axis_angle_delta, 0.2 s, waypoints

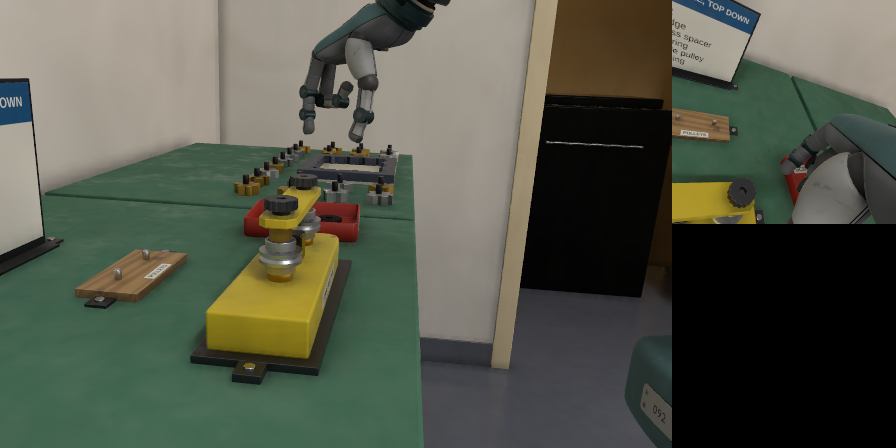R 406 -291 184, 15 8 -99, 57 -82 1, 40, tips 15 9 124, 15 85 126, 6 43 74. Camera 521 344 245, -19 -95 -26, -98 18 4

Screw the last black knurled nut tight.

position: -3.6 0.3 2.8; rotation: -0.40 0.58 0.71 12.2; gripper: 4.1; thumb: -0.1 -0.1 0.0; index: 0.0 0.0 0.0; middle: 0.0 0.0 0.0
